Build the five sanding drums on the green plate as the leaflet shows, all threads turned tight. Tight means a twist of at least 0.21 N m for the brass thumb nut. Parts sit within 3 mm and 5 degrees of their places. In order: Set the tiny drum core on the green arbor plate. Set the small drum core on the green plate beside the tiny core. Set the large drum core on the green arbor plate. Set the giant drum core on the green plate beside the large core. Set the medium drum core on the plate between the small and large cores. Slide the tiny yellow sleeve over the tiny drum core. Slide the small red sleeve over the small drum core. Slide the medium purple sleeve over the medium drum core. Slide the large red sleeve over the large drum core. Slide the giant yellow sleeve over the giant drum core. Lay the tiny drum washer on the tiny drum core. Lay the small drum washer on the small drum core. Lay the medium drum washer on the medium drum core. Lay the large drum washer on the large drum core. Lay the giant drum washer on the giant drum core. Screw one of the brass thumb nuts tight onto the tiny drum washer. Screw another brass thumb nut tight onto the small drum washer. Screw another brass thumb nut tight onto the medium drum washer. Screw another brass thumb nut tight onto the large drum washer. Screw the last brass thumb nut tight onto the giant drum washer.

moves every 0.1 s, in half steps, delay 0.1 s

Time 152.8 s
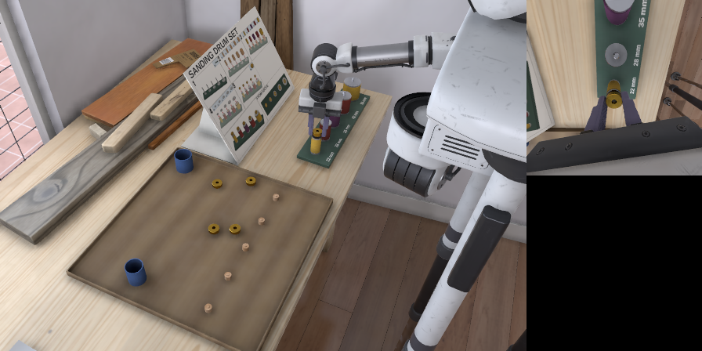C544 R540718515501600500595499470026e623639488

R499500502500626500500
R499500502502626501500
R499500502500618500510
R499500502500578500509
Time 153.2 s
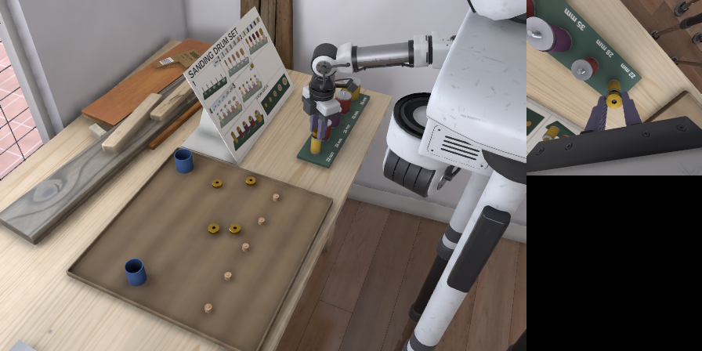C544 R540718515501600500528500404026e623638488

hold
hold
R500502500500492500500
R501500498500450500500
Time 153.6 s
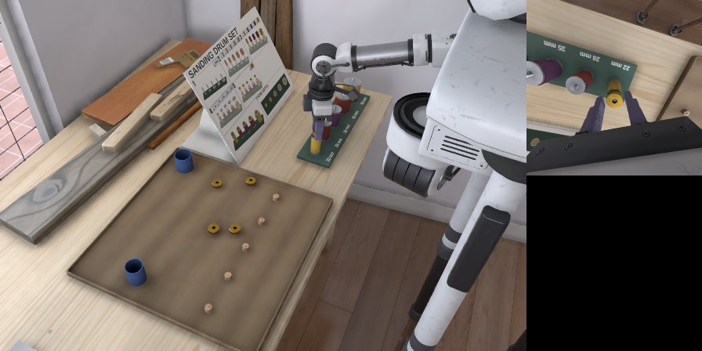C544 R540718516501600500504500400035e623637488

R501500498500406500500e503510500
R501500498500380500500
R500502500500374500500
R500500500500372500500
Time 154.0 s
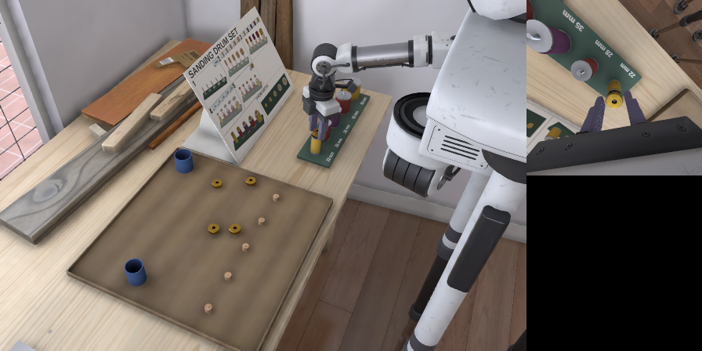C544 R540718516501600500555499416035e623639488

R500500500500372500500
R500500500500374500500
R500500500500374500500e503510500
R500500500500374500500
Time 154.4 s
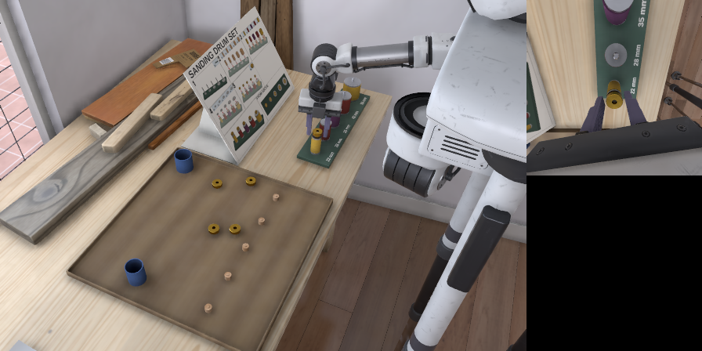C544 R540719516501600500599499490035e623639488

R500500500500374500500
R499500502501374498500
R500500500500372500500
R500500500500372500500
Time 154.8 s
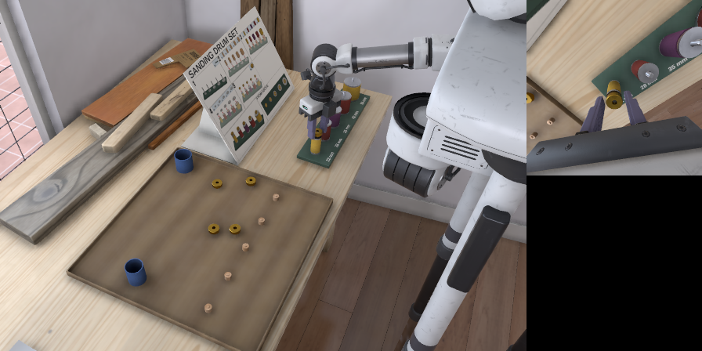C544 R540719516501600501571499570035e623640488

R502498501500374500500
R500500500500374500500e500508500
R500500500500374500500
R500500500500374500500
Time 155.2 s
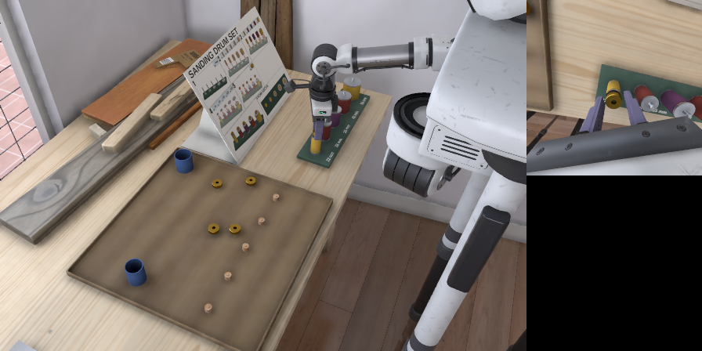C544 R540719516501600501479499598035e624641488

R500500500500374500500
R500500500498372499500
R500500500498372499500
R500500500500374500500
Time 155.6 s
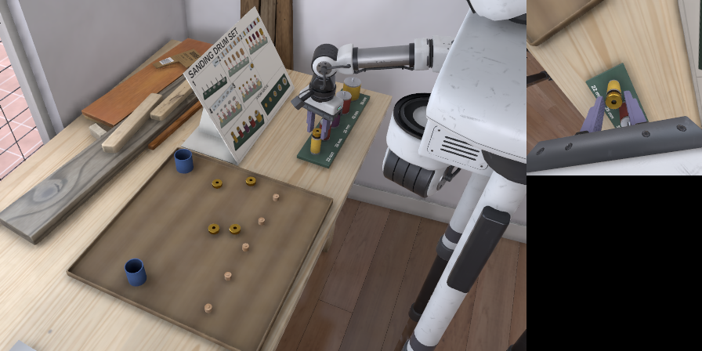C544 R540718516501600500411500545035e624641488

R500500500500374500500
R500500500500374500500e503510500
R500500500500374500500
R500502500500374500500
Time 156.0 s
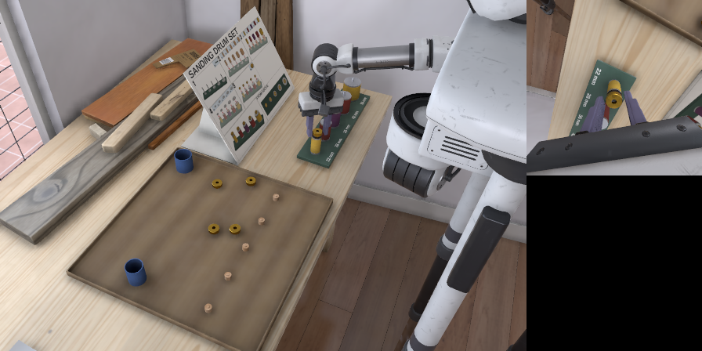C544 R540718516500600500408500460035e624643488

R500500500501380498482
R500500500501422498500
R500500500500468500500
hold
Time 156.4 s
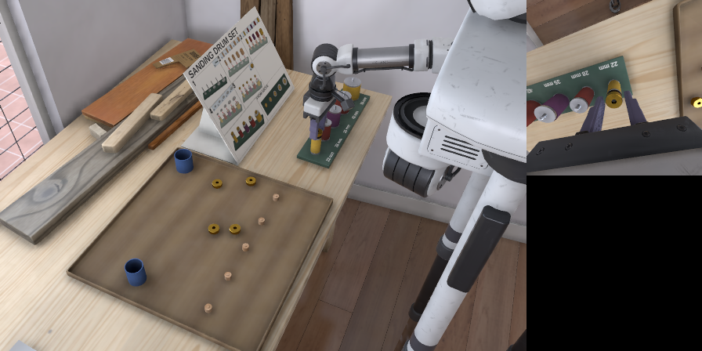C544 R540718516501600501453501412035e624642488

R500500500500500500500
hold
hold
hold
R500500500500550500500
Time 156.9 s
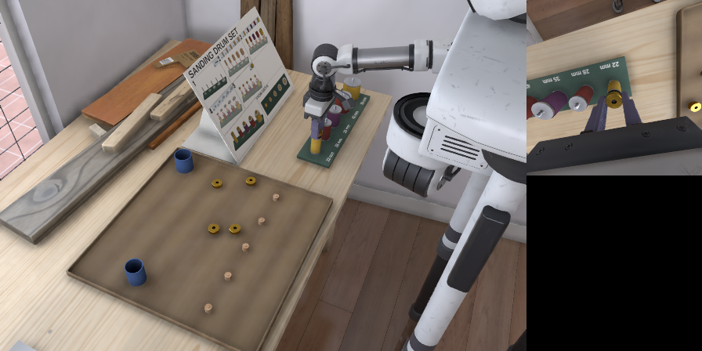C544 R540719516500600500454500411026e624642488

R500500500500598500500
R500500500500624500500
R500500500500626500500e500502500
R500500500500626500500
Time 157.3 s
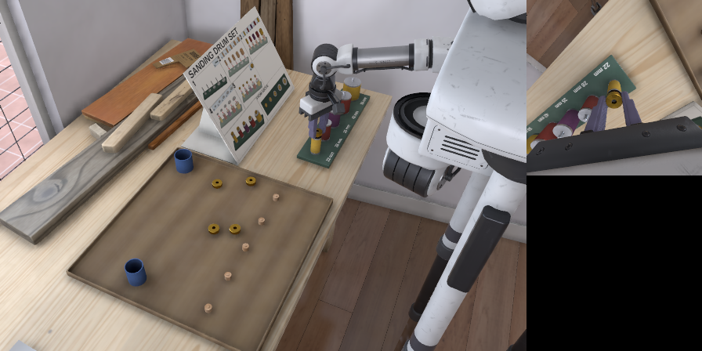C544 R540719516501600500410501457026e624642488

R500500500502626501500
R500500500502628501500
R500500500500628500500
R498500499500626500500e499500502
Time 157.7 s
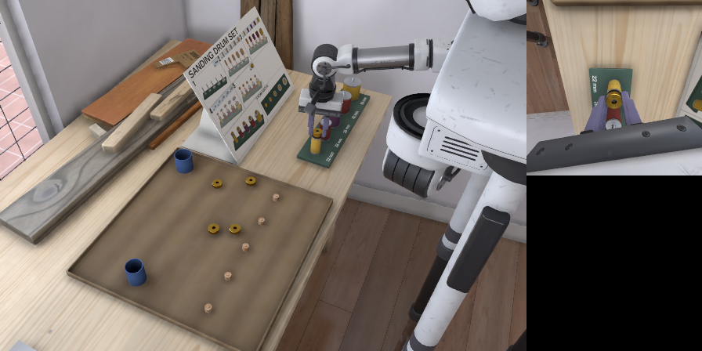C544 R540719516501600501406501533026e624641488

R497500500502626501500
R497500500502626501500
R497500500502628501500
R497500500502628501500e500502500
